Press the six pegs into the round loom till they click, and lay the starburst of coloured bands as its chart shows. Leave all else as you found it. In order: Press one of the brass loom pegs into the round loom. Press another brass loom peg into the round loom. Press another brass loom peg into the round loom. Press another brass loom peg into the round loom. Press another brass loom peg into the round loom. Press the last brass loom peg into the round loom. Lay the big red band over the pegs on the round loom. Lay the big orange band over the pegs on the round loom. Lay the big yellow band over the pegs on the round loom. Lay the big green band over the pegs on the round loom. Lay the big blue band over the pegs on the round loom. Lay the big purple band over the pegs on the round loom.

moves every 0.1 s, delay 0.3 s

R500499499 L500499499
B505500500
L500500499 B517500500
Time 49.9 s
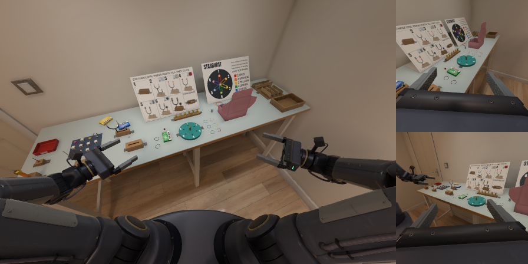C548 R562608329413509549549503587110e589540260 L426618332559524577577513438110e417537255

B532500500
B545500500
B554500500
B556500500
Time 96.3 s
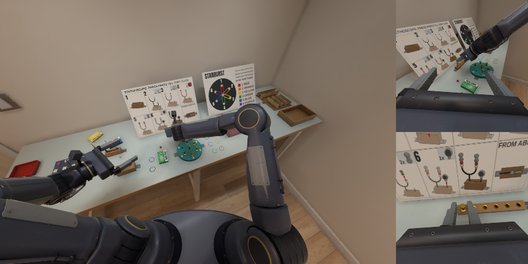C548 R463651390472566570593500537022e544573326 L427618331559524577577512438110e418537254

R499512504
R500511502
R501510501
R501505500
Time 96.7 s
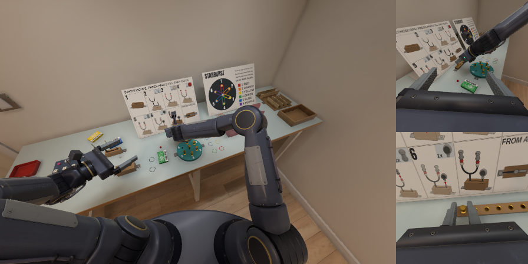C548 R462655393472566570593500537022e542577327 L427618331559524577577512438110e418537254

hold
hold
R501499499500500500478
hold
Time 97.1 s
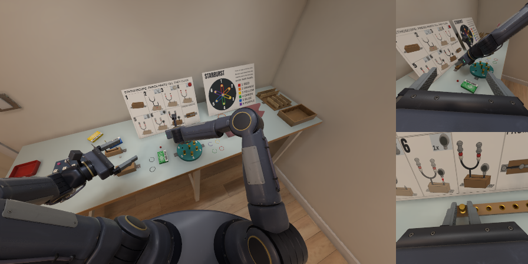C548 R462659394472566570593500537022e541579328 L427618331559524577577512438110e418537254

R501499499
hold
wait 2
R501498499
R501492499
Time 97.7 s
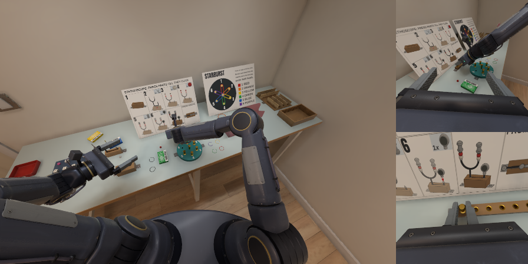C548 R462659394472566570593500537014e541579328 L427618331559524577577512438110e418537254

R501485498
R504480493
R508480486
R514486475
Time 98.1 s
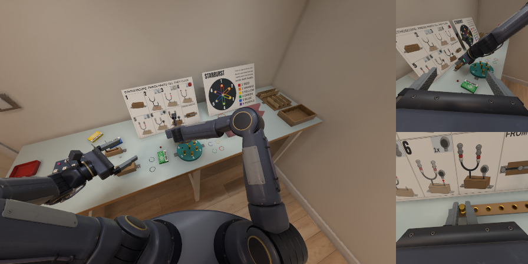C548 R462657394472566570593500537014e541579328 L427618331559524577577512438110e418537254

R519494465
R523498457
R524499456e519486491
R521501461
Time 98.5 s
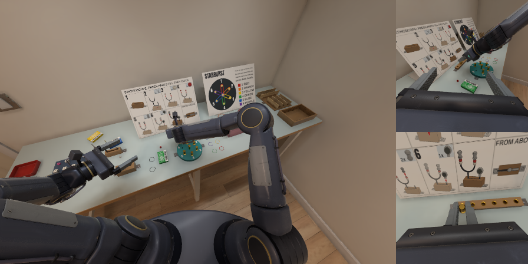C548 R466651386472566570593500537014e545572325 L427618331559524577577512438110e418537254

R517504469
R510509481
R506512490
R503509496
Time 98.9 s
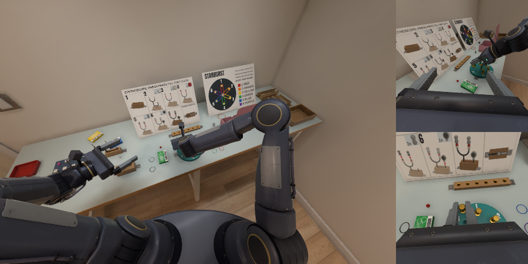C548 R475651369472566570593500537014e553565321 L427618331559524577577512438110e418537254

hold
hold
hold
R501502499
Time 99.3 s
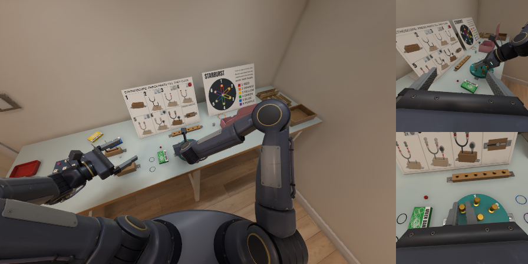C548 R477655365472566570593500537014e554566321 L427618331559524577577512438110e418537254

R501505499
R501506499
R501506500
R501505500
R502507500
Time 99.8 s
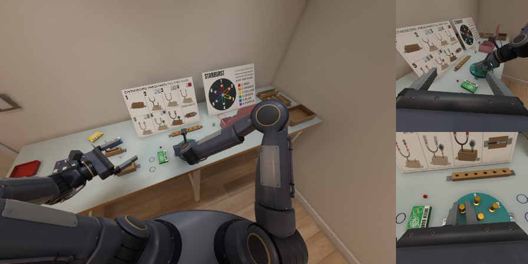C548 R477657365472566570593500537014e554567322 L427618331559524577577512438110e418537254

R502508499
R503510499
R503512499
R503511499
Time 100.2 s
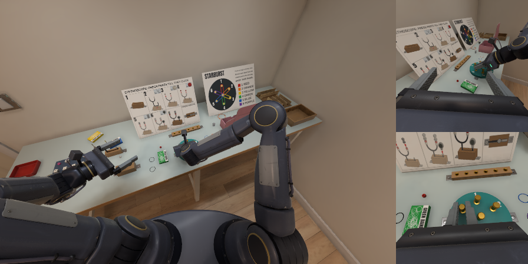C548 R477658365471565570593500537014e553569324 L427618332559524577577512438110e418537255

R502511499
hold
hold
hold
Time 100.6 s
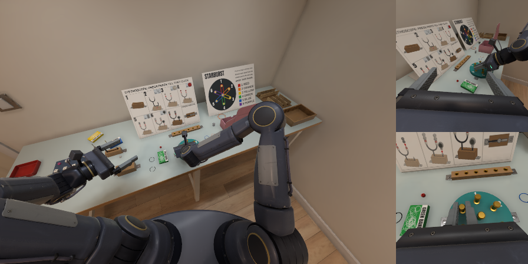C548 R477659366471564571593500537014e553570325 L427618332559524577577512438110e417537255

R502505499
R501501499497500499510
R501500499498500499508
hold
hold
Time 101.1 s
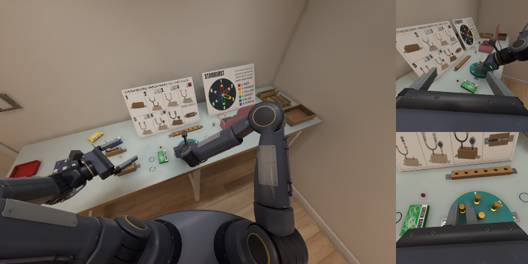C548 R477659365471565571593500537014e553570324 L427618332559524577577512438110e418537255

hold
hold
R500498498
R500490499
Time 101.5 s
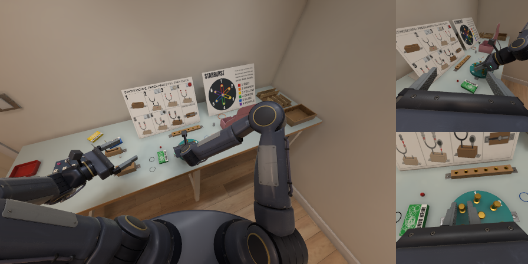C548 R477660365472566570593500537022e553570324 L427618331559524577577512438110e418537254

R501483499499500499500
R503482496491497495500
R505484493483494492500e511481485
R507486493480492490500e516489490
R510489493479490489500e517500498
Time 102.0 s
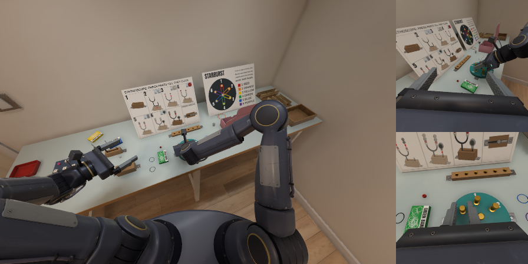C548 R477656365472566569593500537022e553567322 L427618331559524577577512438110e418537254

R513490492480486488493
R525494494485476487500
R537499498491465487500
R547504502495460488500
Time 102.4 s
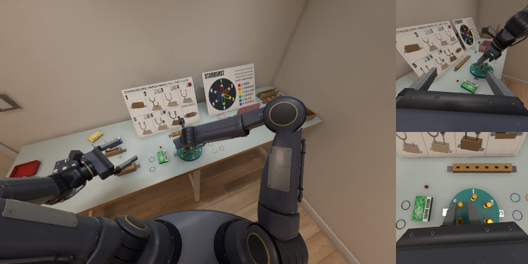C548 R480650363477586546588498547022e559561317 L427618331559524577577512438110e418537254

R550507503496458488500
R553508504496457487500
R553508504496457487500
R552507504496458487500
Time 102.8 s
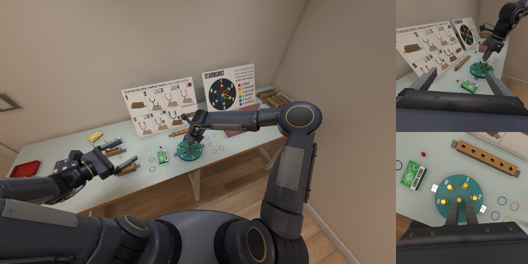C548 R494649362480595522558494581015e573567319 L427618331559524577577512438110e418537254

R552508505496459487500
R547513507497468489500
R540517508498478493500
R528516506499488496500
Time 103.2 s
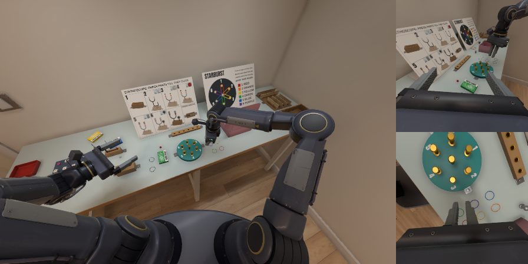C548 R516653364489599506498494600015e585575318 L427618331559524577577512438110e418537254

R518513504
R508507502
hold
hold
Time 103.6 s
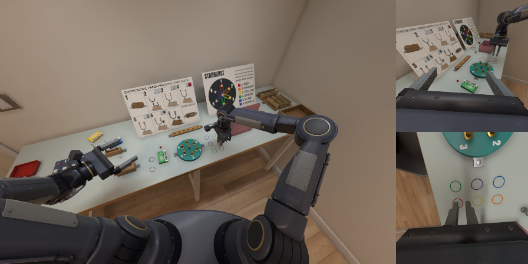C548 R533659367499600500463500593015e590579318 L427618331559524577577512438110e417537254

hold
hold
hold
R499499499
hold
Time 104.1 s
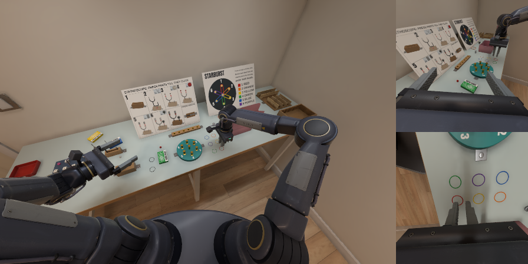C548 R535661368500600500463500593015e591580318 L427618331559524577577512438110e418537254

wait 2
R500501499500493500500
R499503498500485500500
R499504498500482500500
R499504498500482500500
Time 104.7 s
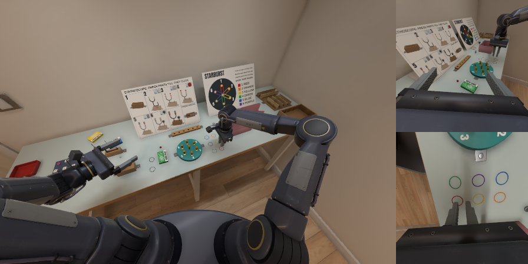C548 R535661368500600500463500593015e591580318 L427618331559524577577512438110e417537254

R499504498500482500500e503510503
R499504498500483500500
R499504498500483500500
R500504498500483500500
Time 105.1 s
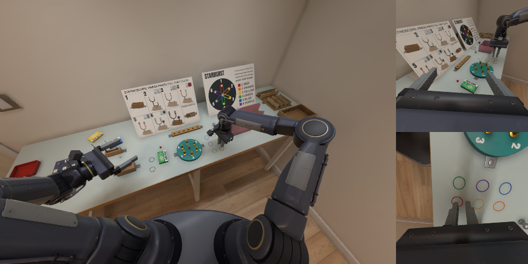C548 R534662368500600500442500581015e591582319 L427618331559524577577512438110e417537254

R499505498500484500500
R499507498500487500500
R499508498500492500500
R500508499
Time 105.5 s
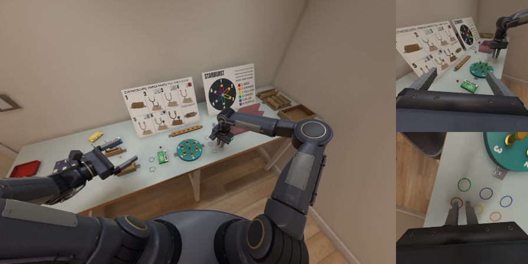C548 R534664367500600500423500564015e593586320 L427618331559524577577512438110e418537254

hold
R501501499
hold
hold
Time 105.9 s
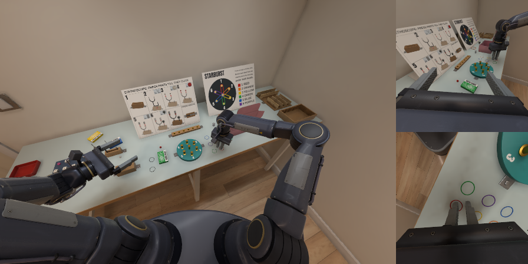C548 R533668367500600500415500553015e593588321 L427618331559524577577512438110e417537254

R501500499500500500497
R500500499500500500496
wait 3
R501500499500500500497
hold
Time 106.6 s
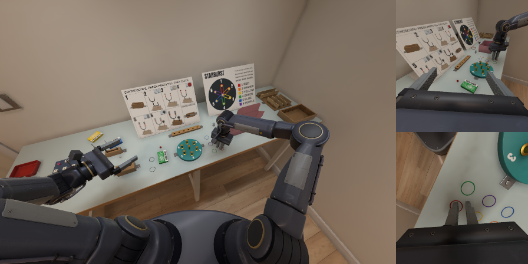C548 R533668367500600500415500553014e593588321 L427618331559524577577512438110e417537254

R501500499500500500497
hold
hold
R500496499
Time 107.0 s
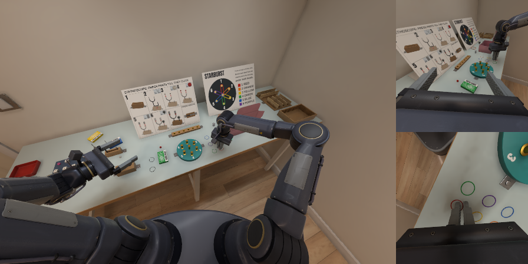C548 R533668367500600500415500553006e593588320 L427618331559524577577512438110e418537254

R500489499
R500483500
R500481500
R500485499
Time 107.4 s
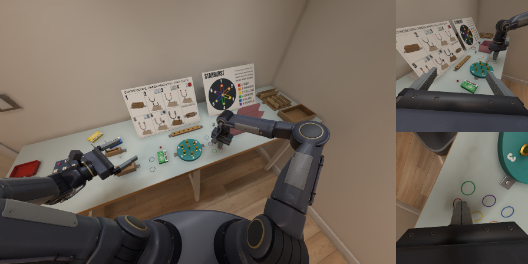C548 R533667367500600500415500553000e593588320 L427618331559524577577512438110e417537254

R500492499
hold
hold
hold
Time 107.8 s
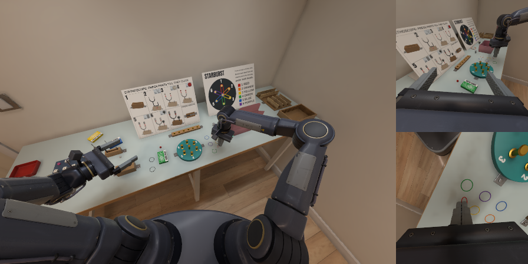C548 R533661367500600500415500553000e593584319 L427618331559524577577512438110e418537254

hold
hold
hold
hold
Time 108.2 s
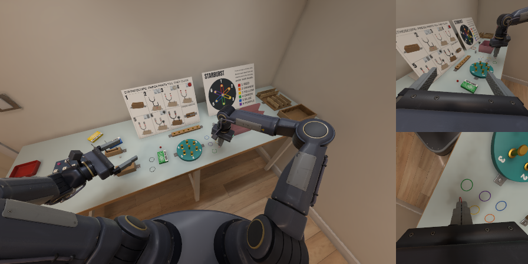C548 R533661367500600500415500553000e593584319 L427618331559524577577512438110e417537254

R492492501500504500500
R483483503500508500500
R473477505500511500500
R465476506500514500500
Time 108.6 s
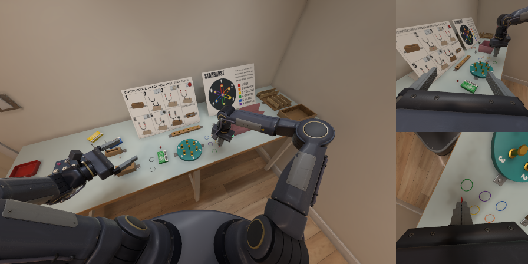C548 R533661367500600500416500554000e592584319 L427618331559524577577512438110e417537254

R457482508500516500500
R453491509500517500500
R449497510500517500500
R447499511501517500500
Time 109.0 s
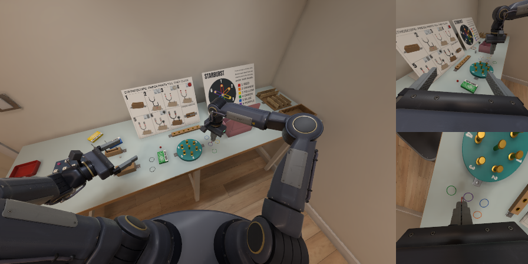C548 R520651370500600500427500568000e584581322 L427618331559524577577512438110e418537254

R448499511501517500500
R453500509501516500500
R463503506501513501500
R473507503500510501500
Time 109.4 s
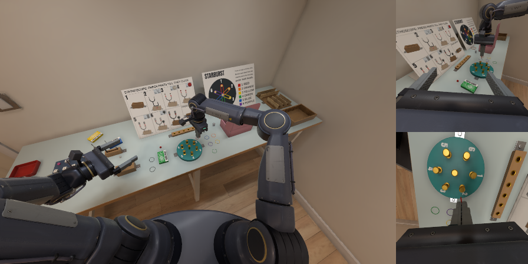C548 R498650375500600500446501584000e564583329 L427618331559524577577512438110e418537254

R486513500
R495516496501502500500
R502512490
R506504485
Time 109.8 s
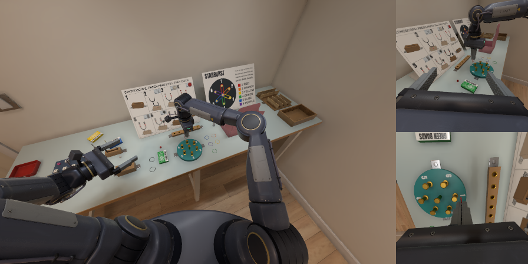C548 R483653377500600499462501593000e548587332 L427618331559524577577512438110e418537254

R508499483
R508498483
R507497484
R506496485
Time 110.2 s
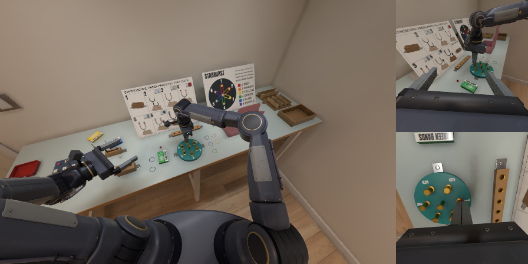C548 R484657373500600500463500593000e549587332 L427618331559524577577512438110e418537254

R507496484
R507498483
R507499482
R508499483
